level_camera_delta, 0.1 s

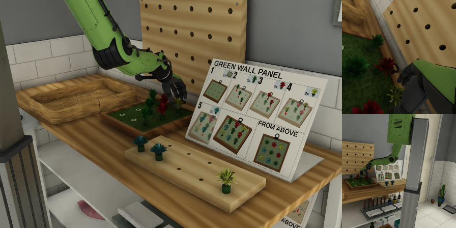R 3 467 1325, 28 96 1, 27 -8 96, 59, tips 15 10 124, 21 84 125, 4 84 125, -13 84 121. Base. Camera 549, -1 36 93, 100 4 0

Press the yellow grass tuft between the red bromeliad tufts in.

R500498500500500500491t500505500i500495500m500495500r500495500 B500500500
